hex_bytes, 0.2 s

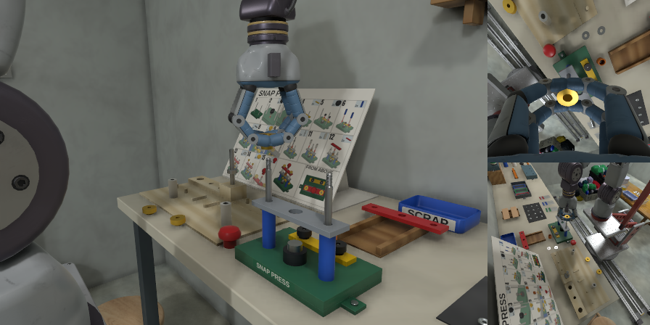R 35 96 533, -1 100 0, 99 1 13, 0, tips 19 -7 129, 18 3 129, -18 4 130, -18 -6 130. Camera 1104, -1 22 97, 100 2 0

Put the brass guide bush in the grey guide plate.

66F8C780080981781BFFF800800800800800800800800800800800800
